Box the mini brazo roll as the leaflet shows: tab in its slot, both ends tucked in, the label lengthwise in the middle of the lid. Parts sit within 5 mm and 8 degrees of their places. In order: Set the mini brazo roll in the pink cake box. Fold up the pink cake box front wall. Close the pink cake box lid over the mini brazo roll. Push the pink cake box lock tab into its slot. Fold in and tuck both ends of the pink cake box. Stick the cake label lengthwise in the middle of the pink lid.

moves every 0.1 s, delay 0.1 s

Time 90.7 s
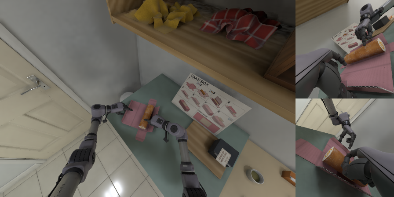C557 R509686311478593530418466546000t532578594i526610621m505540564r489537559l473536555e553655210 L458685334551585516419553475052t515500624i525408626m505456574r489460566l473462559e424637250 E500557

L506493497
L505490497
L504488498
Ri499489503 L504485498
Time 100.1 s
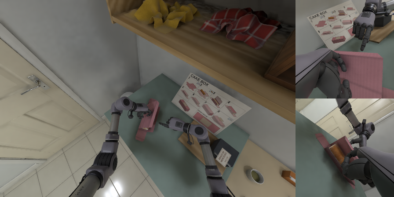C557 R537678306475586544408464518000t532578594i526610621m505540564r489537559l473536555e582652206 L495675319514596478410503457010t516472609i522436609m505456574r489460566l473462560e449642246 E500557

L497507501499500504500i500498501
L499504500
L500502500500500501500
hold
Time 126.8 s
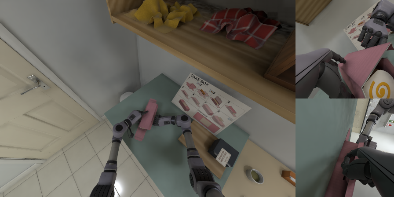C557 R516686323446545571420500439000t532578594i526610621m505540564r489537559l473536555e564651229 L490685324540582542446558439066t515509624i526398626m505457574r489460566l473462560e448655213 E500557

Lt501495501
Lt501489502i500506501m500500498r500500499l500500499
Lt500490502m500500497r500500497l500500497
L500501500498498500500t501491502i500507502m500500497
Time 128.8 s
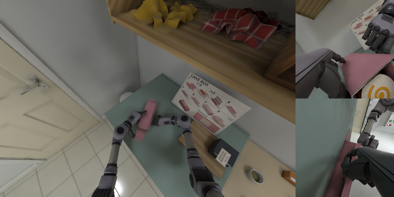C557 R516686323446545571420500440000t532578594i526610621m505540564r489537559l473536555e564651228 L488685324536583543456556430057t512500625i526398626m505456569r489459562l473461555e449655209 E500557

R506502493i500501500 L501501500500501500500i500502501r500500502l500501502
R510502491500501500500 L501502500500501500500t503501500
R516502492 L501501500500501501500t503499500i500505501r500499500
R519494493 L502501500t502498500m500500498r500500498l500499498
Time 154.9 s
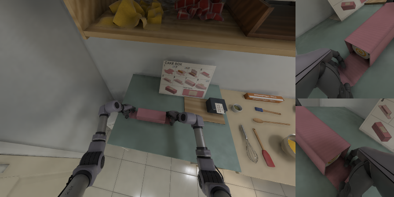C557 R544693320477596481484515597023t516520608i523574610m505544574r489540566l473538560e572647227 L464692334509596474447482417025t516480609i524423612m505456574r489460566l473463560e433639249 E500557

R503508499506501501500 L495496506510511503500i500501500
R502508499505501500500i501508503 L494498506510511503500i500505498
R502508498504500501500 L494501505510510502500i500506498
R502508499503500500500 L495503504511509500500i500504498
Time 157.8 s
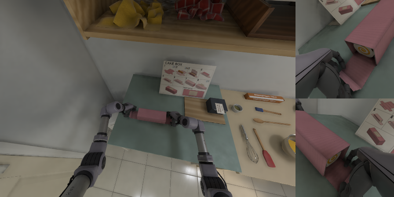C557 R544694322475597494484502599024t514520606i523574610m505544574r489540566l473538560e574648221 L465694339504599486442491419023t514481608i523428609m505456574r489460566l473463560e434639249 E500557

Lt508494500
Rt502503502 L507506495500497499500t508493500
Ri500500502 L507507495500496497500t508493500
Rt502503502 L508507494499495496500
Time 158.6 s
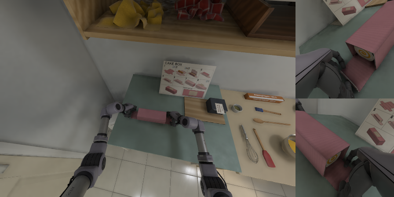C557 R545694322474596494484502599021t516522607i523573610m505544574r489540566l473538560e574648221 L467694338510598484446492416020t519477608i523427609m505456574r489460566l473463560e434640248 E500557

Rt501500502 Lt501499500
Lt500501501
Lt499502501
Lt498503501
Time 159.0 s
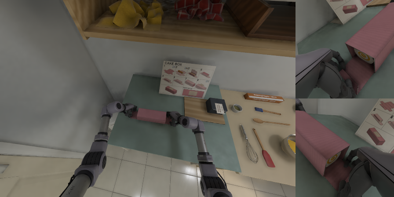C557 R544694322474596494484502599021t516522607i523573610m505544574r489540566l473538560e574648221 L468694338511597480448488415016t521474608i523428609m505456574r489460566l473463560e435639249 E500557

Rt500499502 Lt497504501
Lt496504501i500497503
Lt496504501
Rt500498503
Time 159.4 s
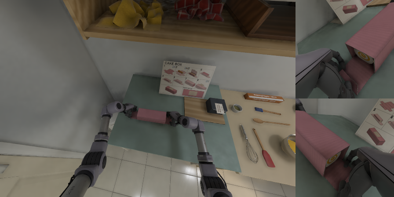C557 R544694322474596494484502599021t516522607i523572610m505544574r489540566l473538560e574648221 L468694338511597480449488415020t518477609i523428609m505456574r489460566l473463560e435639249 E500557

Lt498502500
hold
Rt500498503
Rt500497503
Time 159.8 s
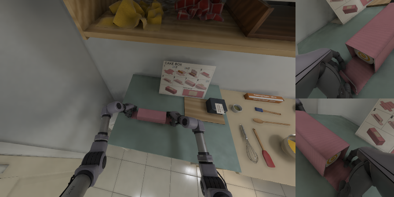C557 R544693322475597494484502599021t516522607i523572610m505544574r489540566l473538560e574648221 L468694338511597480448489415022t515480609i523428610m505456574r489460566l473463560e435639249 E500557

Ri500499500 Li500496502
Ri500499500
Rt499497503i500500499 Lt501500500
Ri500501500
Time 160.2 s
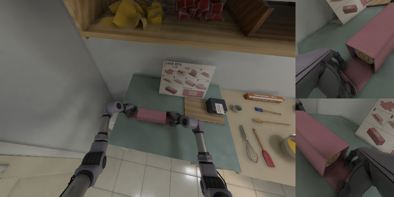C557 R545693322475597494484502599021t516522607i523572610m505544574r489540566l473538560e574648221 L468694338511597480448489415023t514480609i523428610m505456574r489460566l473463560e435639249 E500557

Rt499496504i500501500 L502506495498499499500
L505506494498498497500t501499500
L506506494500498495500t502499500
Rt499496504 L507506493502499493500
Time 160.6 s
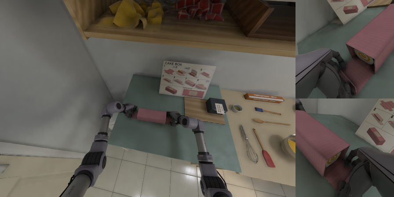C557 R544694322475597493484503599021t516522607i523572610m505544574r489540566l473538560e574648221 L468694338513597480449489414023t514480608i523428609m505456574r489460566l473463560e435639249 E500557

R501507496 L505506494503499494500
R502507497t499495504 L503506495504500496500t502499500i500496502
R504504497501498501500t498495504 L501503495503502498500
R506501497503495500500t498495504 L501499494501505499500t501499501
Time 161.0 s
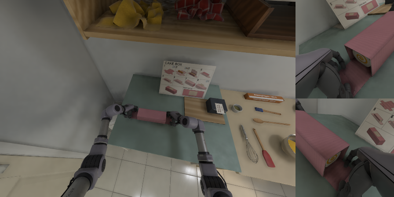C557 R545693322475596493484503599021t517522607i523572610m505544574r489540566l473538560e574648222 L470694337522597486450499414023t516480608i523427610m505456574r489460566l473463560e434641246 E500557

R507498496504495499500t497495503 L500496495502505499500i500498501
R505495497505497499500 L497493498504503500500i500501500
R504494498505497498500 L495492500505504502500i500503499
R506494498503495494500t499499500 L494494500504506505500i500503498
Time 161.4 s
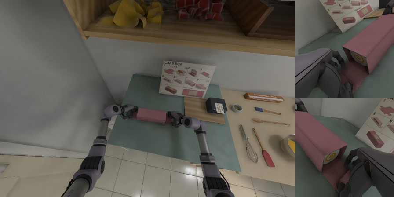C557 R547692321476597497478498598025t515518611i523572610m505544574r489540566l473538560e576648220 L470692336522597489444503417023t517479608i523424612m505456574r489460566l473463560e433642244 E500557

R507496498505493492500t500500499 L494497500507506506500t499500500
R507500498509492492500t501503498 L493500500511507505500t499501500i500501499
R505502497508495495500t501504498 L494502499509505503500
R502502498503498498500
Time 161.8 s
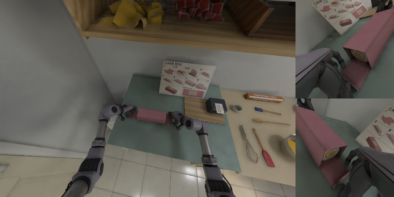C557 R550690321486599504469492595025t514518610i523572610m505544574r489540566l473538560e578648217 L467690336514599499436508423022t516479609i523427610m505456574r489460566l473463560e431643242 E500557

hold
L500500501
hold
hold
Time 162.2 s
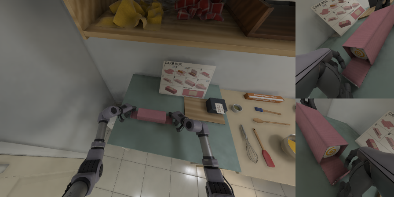C557 R551691320488599506467490594022t515521609i523572610m505544574r489540566l473538560e578648216 L466691337513599501435510425022t516480609i523428609m505456574r489460566l473463560e431643241 E500557

R499504501505503499500 L501505499506497499500
R499508501510505498500 L502508499510494498500
R497508498508506499500 L504508496507493499500
R496504501504507500500 L505504499504493499500
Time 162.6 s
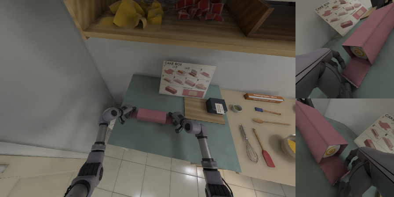C557 R551692321490599514470484594022t515521609i523572610m505544574r489540566l473538560e577649213 L466692336515599509439516423022t516480609i523428609m505456574r489460566l473463560e431645237 E500557

R495501503501506500500t501500500 L506500502501494499500
R495501501499504500500 L505501500499496500500t500499500
R496501500 L503500499
R497499501499502501500t504501501 L503499499498499500500t503498499
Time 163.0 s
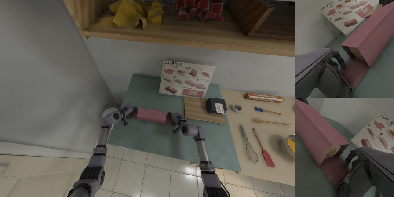C557 R549693321492598517478482596023t512520608i523572610m505544574r489540566l473538560e574650211 L468693337514598513446519418024t513481609i523428609m505456574r489460566l473463560e433647234 E500557

R497497501498502502500t505501501 L502496499498499499500t504497499
R497494501499501503500t506502500 L502493500498500498500t505497499
R497491500501499504500t507503499 L503492499499501497500t506496500
R496490500501497505500t508504499 L503491499500503495500t507496500
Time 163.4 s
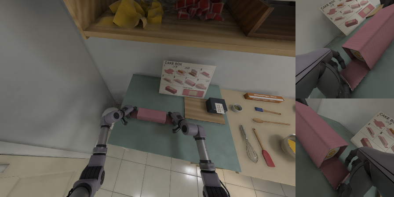C557 R549691322490598515479483596025t512518609i523572610m505544574r489540566l473538560e575650212 L468691336515598511446517418024t512481608i523428609m505456574r489460566l473463560e433646234 E500557

R495489500500496505500 L505490498499504495500t507496500
R494488501499496504500t508505499 L506490498498504496500t508496500
R493489501498499504500 L507490498496502497500t507496500
R493491501496502504500t507506500 L506492499495499498500t507496500
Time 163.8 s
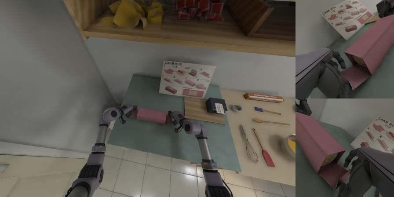C557 R548687322484597515474481595025t514518608i523572610m505544574r489540566l473538560e577649213 L469686336521597509443520421023t514480608i523428609m505456574r489460566l473463560e432646236 E500557

R495496500497502503500 L505496499496498498500t506496500
Rt505505501
Lt503497501
Rt503504501i500499500 Lt502498501
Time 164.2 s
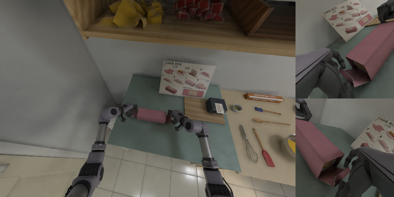C557 R547684322480597512476483596022t517521607i523573610m505544574r489540566l473538560e578648215 L471683336523597504444517419021t518478607i523428609m505456574r489460566l473463560e432645237 E500557

Lt501498502
R498502500500500500500t503504502 L501502499500501500500
R502500499500496500500t502503502 L496500499500504500500t501499502
R507498498501492500500 L492498499501508500500t501499501
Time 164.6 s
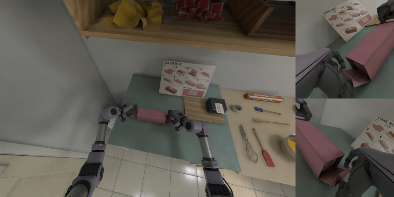C557 R547683322480597512476483596021t517522608i523572610m505544574r489540566l473538560e578648215 L471683336523597504443517420021t517478608i523428609m505456574r489460566l473463560e432645238 E500557

R507500497504491500500 L491500500504509499500t499500501
R506503497507492501500t499500500 L493503500506508497500t498501500
R505507496507492502500t497497499 L494507498507508496500t498502499
R505507497508493503500t497497499 L495507499507507495500t498502499
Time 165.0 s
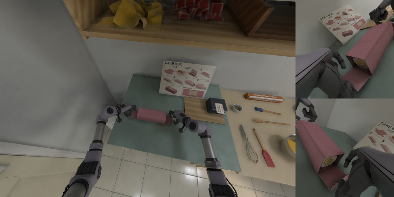C557 R549684321478597515464478591019t519524609i523572610m505544574r489540566l473538560e581647214 L468683336526596506434522428020t517477609i523428609m505456574r489460566l473463560e429644239 E500557

R503510499509496503500 L497510500507504494500
R502513499509499504500t499499500 L498512499507501494500
R501509498 L499509498504500496500
L500503500
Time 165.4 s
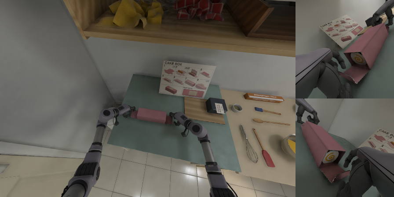C557 R550687320473593525459465584021t516521608i523572610m505544574r489540566l473538560e581648210 L466687336535593514432535436022t515479608i523428609m505456574r489460566l473463560e428644237 E500557

R500499502501500500500
hold
hold
R499502500501504502500t500499500i500502500 L500502500501496498500t500502500i500499500
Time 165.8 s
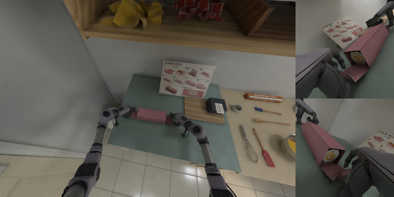C557 R551688320472592527460463584022t516521609i523572610m505544574r489540566l473538560e580648209 L466688336536592515432537436022t515479608i523428609m505456574r489460566l473463560e428644237 E500557

R498503501503508503500 L500503502502493496500
R498503500503509504500t500496500i501504500 L501504501502493495500t500504500i500496500
R497503501503509504500 L502503502502492495500
R495501502505511506500 L505501502502489493500
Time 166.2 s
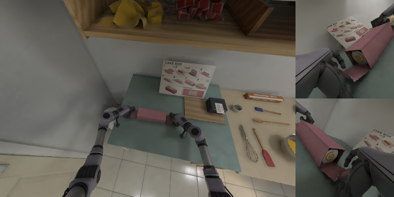C557 R550689321471590532469459586025t516519609i523574610m505544574r489540566l473538560e578649206 L467689336539590520440541432025t515482608i523426610m505456574r489460566l473463560e429646235 E500557

R493500501505513508500 L507500500502487491500
R493499500504512507500 L506499498501489492500
R493497501504508506500t500499500 L506496498501492493500
R492493501504501506500 L507492498502499493500
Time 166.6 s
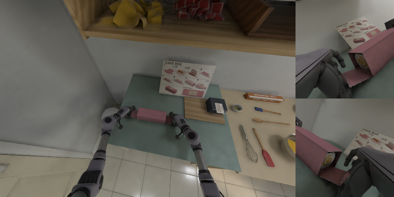C557 R548689322469585543489452587028t515517609i524576610m505544574r489540566l473538560e572651202 L469689337545585528457548424028t515484608i524423610m505456574r489460566l473463560e432648229 E500557

R492490500505495507500 L507490498503506492500
R492488501506491508500 L507489499503509491500
R493489501506490508500t501502500i500498500 L507489498503510490500t500496500i500502500
R493490499507491510500t501504499 L506490496503509488500t500497500i500501500
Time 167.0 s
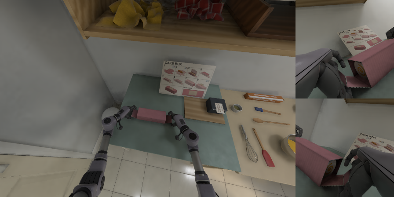C557 R544684322458577547490444582029t515516609i524576610m505544574r489540566l473538560e568652202 L473684336557578528460556428029t515484609i524423610m505456574r489460566l473463560e434648229 E500557

R493491498506494511500t501510498i500493498m500500498r500500498l500500498 L505491496501506488500t501493499i500505499m500500499r500500499l500500499
R495494499499502510500t501515496i499488495m500500497r500500497 L504494498496499491500t501488497i499511496m500500497r500500497l500500497
R496496502492509508500t501514497i499488495m500500497r500500497l500500497 L504496500490492495500t502484495i499514494
R498499502490508505500t499494501i500504502m500500502r500500502l500500501 L503499501488492499500t500504501i500497502m500500501r500500501l500500501
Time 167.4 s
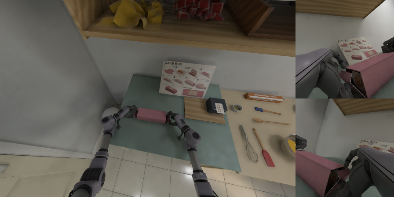C557 R541680322444567548493438578016t516525607i523568607m505544572r489540564l473538558e566652203 L475680335570567524464562430018t516477608i523430608m505456573r489460565l473463558e434647232 E500557

R500500501490505502500t499488503l500500502 L502500501490495501500t500510502
R501500502491503501500t500486503 L501500502491496502500t499513503m500500502
R500501502491502501500t500492502i500503501 L501501501491497503500t499508502m500500501
R498502501488502500500 L501503501488498504500t500505501
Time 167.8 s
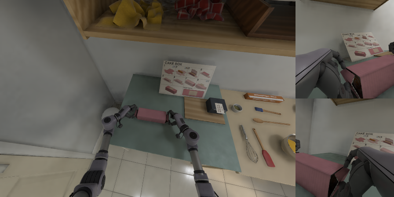C557 R540680322444571543504450587024t515519608i523572609m505544574r489540566l473538559e568652202 L476680335568571519471550418023t515480608i523428610m505456574r489460566l473463559e434648229 E500557

R499502502486502499500 L501503502487498505500
R501502502490501500500i500498499 L500501502492499503500i500503499
Rt501510499i499490497m500500498r500500498l500500498 L500500501497500501500t501490499i499510497m500500498r500500498l500500499
R500501499499500500500t502519496i499484494m500500497r500500497 Lt502482496i499516493m500500497r500500497l500500497
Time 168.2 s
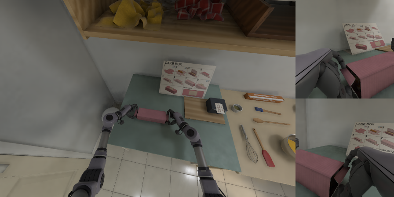C557 R540681323445577532506465594028t515515609i523572609m505544574r489540566l473538559e573651205 L477681335563577509471535411028t515485609i523428610m505457574r489460566l473463559e433647231 E500557

Rt502521493i499484493m500500497r500500497l500500497 Lt502481494i499514493m500500497r500500497
Rt502513496i499494498m500500497r500500497 Lt501489497i500503499m500500497r500500497l500500498
Rt502502499i500504502m500500497r500500497l500500498 Lt499512502i501485506m500500503r500500503l500500503
R500500500t501494503i501509505m500500497r500500497l500500498 L500500500t499518504i501484507
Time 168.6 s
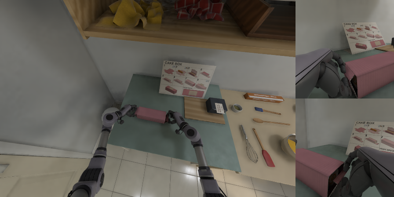C557 R540681323445578532506466594002t515533605i522557603m505544571r489540562l473538556e573651206 L477681335563577509471534411001t516466605i522443603m505456570r489460562l473463556e433647232 E500557

Rt500493502m500500497r500500497l500500498 Li501489504
Rm500500497r500501497l500501498 Lt500503501i500494502
Rm500500497l500501498 Lt500498500
Ri500502501m500500497r500501498l500501498
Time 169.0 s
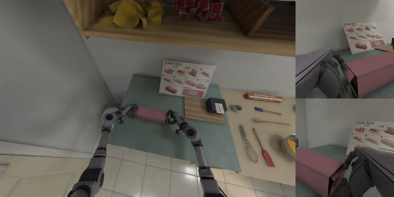C557 R540681323445577532506466594011t516528607i523564607m505544567r488540558l473538554e573651206 L477681335563577509471534411026t515483609i523427610m505456574r489460566l473463560e433647232 E500557

Rt499495502i500503503m500500503r500500503l500500502
Rt500494501i501508503m500500510r500499509l500499507
Rt500494501i501510503m500500509
Ri501509502m500500505
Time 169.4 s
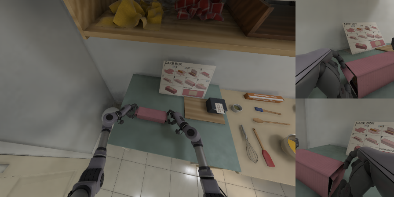C557 R540681323445577532506466594017t515523608i523568609m505544569r489540561l473538556e573651206 L477681335563577509471534411025t515481609i523426610m505456574r489460566l473463560e433647232 E500557

Ri501506501 Li500500501
Li500501500
Ri500501500
Ri500497499 Li500501500
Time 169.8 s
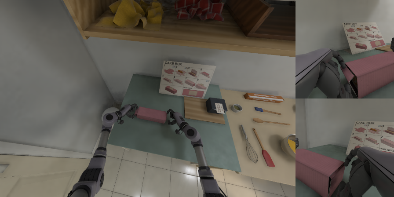C557 R540681323445577532506466594025t516520608i524577611m505544574r489540566l473538559e573651206 L477681335563577509471534411024t515481609i523426610m505456574r489460566l473463560e433647232 E500557

Ri500496499 Lt501499500i500501500
hold
R500500500501501500500i500498500 Li500502500
R498498499505504501500 L501500502500501500500
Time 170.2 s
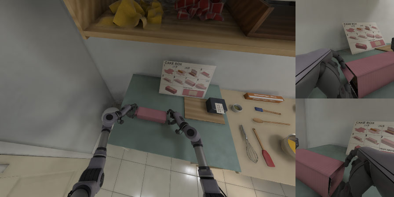C557 R540681323445577532506466594024t515520608i523574610m505544574r489540566l473538559e573651206 L477681335563577509471534411024t515481609i523426610m505456574r489460566l473463560e433647232 E500557

R500500500499499500500 L500500500500500500500
Lt501498500
hold
hold
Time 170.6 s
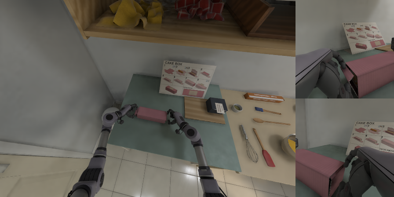C557 R540681323445578531506466594023t516520608i523573610m505544574r489540566l473538559e573651206 L477681335563577509471534411022t515480609i523428610m505456574r489460566l473463560e433647232 E500557

Li500500499
Li500500499
R499500499501502500500t500498500i500502500 L501500500499500500500t500503500i500497500
R497498499504507502500 L501501502497500501500
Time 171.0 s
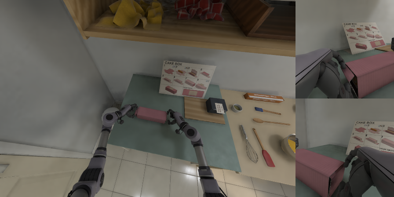C557 R540681323445578531506466594023t516520608i523573610m505544574r489540566l473538559e573651206 L477681335563577509471534411021t516479609i523428609m505456574r489460566l473463560e433647232 E500557

R495497498506509503500t500498500i500502500 L501501504496499501500t500504499
R494497499507505502500 L501500505496499501500i500498500
R495498500507501501500 L503500505497499501500
R496498501 L503499504498498501500t501501500
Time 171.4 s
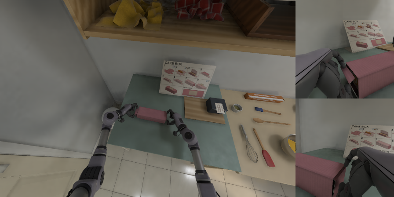C557 R538680323446573542515459590026t515518608i523575610m505544574r489540566l473538559e568652202 L477681336562578505471529409027t515483608i523425609m505456574r489460566l473463560e433646234 E500557

R496499501 L503499501501498499500t501500501
R498499501500499499500 L503498499506499496500i500500501
L502497498509500495500
R499499500 L503497498510502496500i500501500
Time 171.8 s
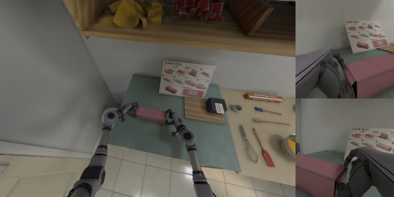C557 R537680323446572544514456589026t515518608i523575610m505544574r489540566l473538559e565652201 L478681337563577509474532409028t516483608i524424610m505456574r489460566l473463560e434647233 E500557

R498500500 L504497498509503497500t500499500
Lt501499500
Rt502500500 L501500500501500499500
Lt502498500
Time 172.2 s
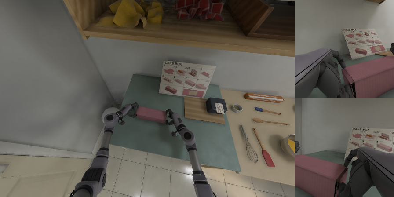C557 R537679323446572544514456589026t514518608i523575610m505544574r489540566l473538559e565652201 L479680337567573515472543414027t514483608i523425610m505456574r489460566l473463560e435648232 E500557

L501500500
R499500501t502500500 L502500500500501500500t502498500
R498499502500499499500 L503499501501502501500t503498500
R497499502501498498500t503500501 L504499501501502502500
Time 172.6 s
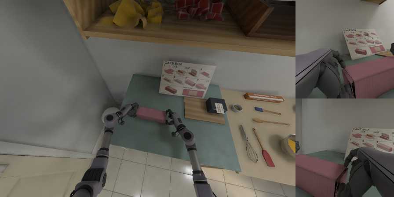C557 R537679323446572544514456589027t515518608i523575610m505544574r489540566l473538559e565652202 L479680337568572515472544414027t515482608i523425610m505456574r489460566l473463560e436648232 E500557

R496499502500499497500 L504499501501501502500
R496500501499500497500 L504499501501501503500
R497500501t502501500 L504499500
R497500500500500499500 L503499500500500501500
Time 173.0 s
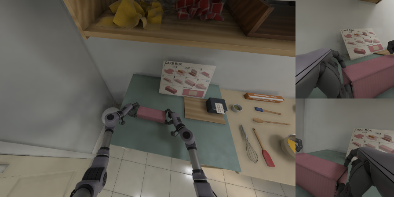C557 R536679324449574543511456589027t515517608i523575610m505544574r489540566l473538559e565652203 L480680337565574515469544416026t515482608i523425610m505456574r489460566l473463560e436647233 E500557

R498500500
Rt503502501
Lt504499501
Rt504502501
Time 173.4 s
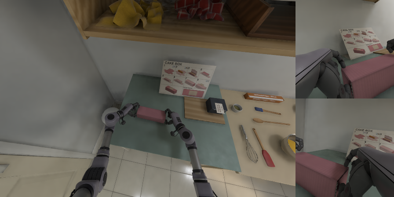C557 R535679324450575543510456589027t514517608i523575610m505544574r489540566l473538559e565652203 L481679337564575515468544416026t514482608i523425610m505456574r489460566l473463560e436647233 E500557

hold
Rt504502500 Lt504500501
R499500500 L501500500
R502500499 L498499501t505500500
R507499498t504502500 L494498502
R512496497 L488495503
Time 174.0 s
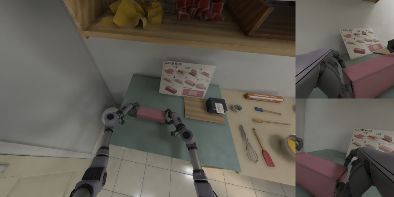C557 R536679323449575543510456589026t517518608i523575610m505544574r489540566l473538559e566652202 L480679337565575515468544416026t518482609i523425610m505456574r489460566l473463560e436647233 E500557

R515493497t500500501 L485492504t498500500
R514491497t498499500 L486491504t497500500
R510492498t497499500 L490493503t497500500
L496496501
